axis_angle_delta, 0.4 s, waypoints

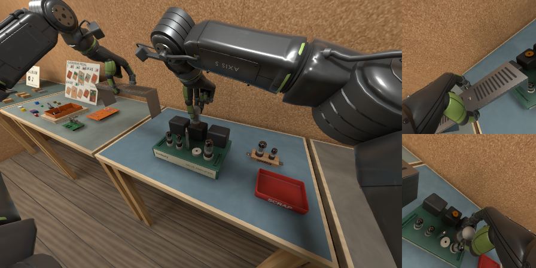R 481 134 243, -1 -1 -100, 98 -17 0, 23, tips 16 26 124, 24 64 125, 8 65 125, -10 42 56, -22 41 51. L 534 429 283, 0 0 -100, -98 18 0, 51, tips 15 -13 125, 24 -79 125, 6 -80 125, -10 -43 55, -22 -42 51. Camera 107 25 446, 78 19 -60, 24 -97 0

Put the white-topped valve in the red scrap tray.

right position: 0.0 -0.6 1.2; rotation: 0.32 0.09 -0.94 0.6; gripper: 0.9; thumb: 0.5 4.1 -1.9; index: -0.3 -2.2 -0.9; middle: -0.3 -2.2 -1.1; ring: 0.0 0.0 0.0; little: 0.0 0.0 0.0
left position: -0.1 0.0 0.0; rotation: -0.91 -0.40 -0.11 0.4; gripper: 3.6; thumb: 0.1 -1.3 -0.1; index: 0.0 0.8 -0.1; middle: 0.0 0.6 -0.1; ring: 0.0 0.1 0.0; little: 0.1 0.1 0.0
